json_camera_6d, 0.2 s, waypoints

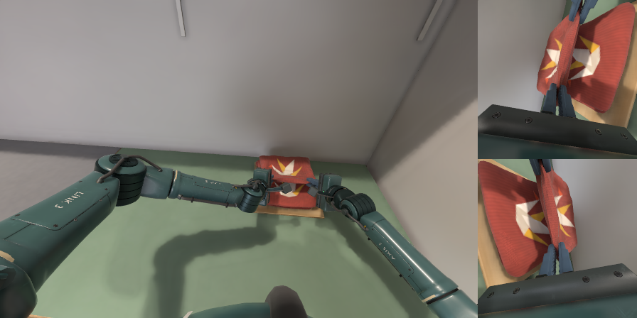R 258 85 697, -23 -19 95, 4 -98 -19, 7. L 113 72 702, 41 -15 90, -3 98 18, 6. Base. Head 11 39. Camera 606, 0 -78 -63
{"right": {"position": [0.258, 0.085, 0.697], "rotation": [-0.972, 0.003, -0.233, 0.042, -0.981, -0.187], "gripper": 0.007}, "left": {"position": [0.113, 0.072, 0.702], "rotation": [0.910, 0.105, -0.402, -0.032, 0.982, 0.184], "gripper": 0.006}, "base": [0.000, 0.000, 0.000], "head": [0.199, 0.682]}

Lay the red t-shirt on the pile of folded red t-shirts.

{"right": {"position": [0.256, 0.106, 0.694], "rotation": [-0.972, -0.002, -0.233, 0.042, -0.985, -0.170], "gripper": 0.005}, "left": {"position": [0.110, 0.094, 0.697], "rotation": [0.910, 0.098, -0.404, -0.032, 0.985, 0.167], "gripper": 0.005}, "base": [0.000, 0.000, 0.000], "head": [0.199, 0.682]}
